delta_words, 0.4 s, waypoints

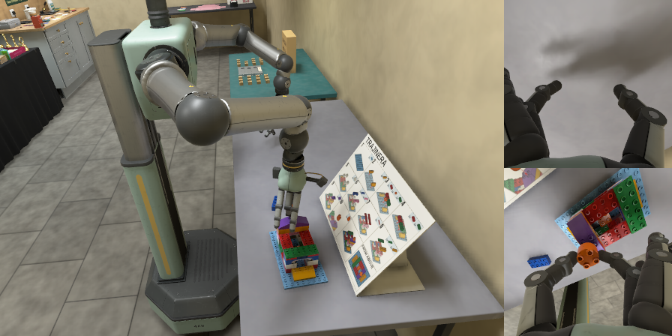R 81 654 732, -1 100 -3, -34 -3 -94, 25, tips 0 -22 144, 23 87 141, 0 20 145, -23 81 144. L 102 737 1388, 0 100 1, 89 -1 46, 76, tips 0 48 145, 23 -102 129, 0 -46 146, -23 -101 131. Base. Camera 1558, -3 57 82, 100 6 0

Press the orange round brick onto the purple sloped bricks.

R right 1 down 8 near 7 tipaway 0 close 14t500526488i500501499m500463480r500500500 L down 1 away 1 tipaway 0 close 1t500500500i500501501m500500500r500497497 B501499500
